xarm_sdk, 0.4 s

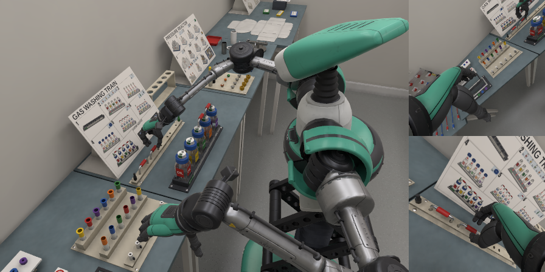R 634 -139 70, 0 0 -100, 99 -17 0, 28, tips 15 26 124, 23 68 125, 6 68 125, -10 40 66, -21 39 59. L 378 432 298, -1 0 -100, -94 34 1, 96, tips 15 12 123, 21 -106 124, 4 -106 125, -13 -107 122, -28 -104 102. Base. Camera 231 828 908, 15 -77 -62, -98 -18 -2
right.set_servo_cartesian([633.7, -138.9, 70.0, 179.8, -0.2, 80.4])
right.set_gripper_position(244)
right.move_thumb(14.9, 25.7, 123.9)
right.move_index(23.4, 68.4, 125.1)
right.move_middle(6.2, 68.1, 125.1)
right.move_ring(-9.8, 40.0, 65.9)
right.move_little(-21.2, 39.1, 59.2)
left.set_servo_cartesian([377.9, 432.5, 298.1, 179.6, -0.3, -109.8])
left.set_gripper_position(850)
left.move_thumb(15.1, 12.0, 123.1)
left.move_index(21.1, -105.7, 124.2)
left.move_middle(4.0, -106.3, 125.3)
left.move_ring(-12.5, -106.8, 121.6)
left.move_little(-28.1, -104.4, 102.2)
base.move(0.0, 0.0, 0.0)

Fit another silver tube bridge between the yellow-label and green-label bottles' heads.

right.set_servo_cartesian([634.3, -139.5, 60.2, 179.7, -0.1, 79.9])
right.move_thumb(15.0, 26.4, 123.9)
right.move_middle(6.1, 67.1, 125.1)
right.move_ring(-9.9, 40.1, 65.6)
right.move_little(-21.4, 39.6, 58.8)
left.set_servo_cartesian([377.8, 432.7, 298.0, 179.6, -0.4, -109.8])
base.move(0.0, 0.1, 0.0)
